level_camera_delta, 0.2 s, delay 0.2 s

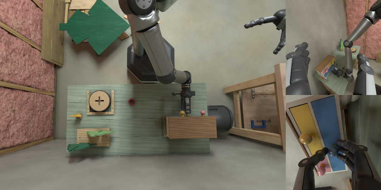R 293 1103 9, 1 0 -100, 13 99 0, 27, tips 0 -22 145, 23 16 145, 0 23 147, -23 16 145. L 483 632 303, -80 7 -60, -55 32 77, 126, tips 0 76 145, 23 -74 147, 0 -74 147, -23 -74 147. Base. Camera 1190, 0 99 10, 100 0 0

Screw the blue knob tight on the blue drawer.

R502501500498501608513t500493500i500510501m500505500r500509501 L500500500 B500500500
